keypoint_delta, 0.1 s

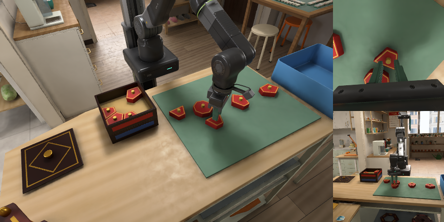R 163 550 502, 0 100 0, -52 0 -85, 26. Base. Camera 616, -4 72 69, 100 6 0

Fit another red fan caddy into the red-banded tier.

R500516501501500499501500499 B500500500
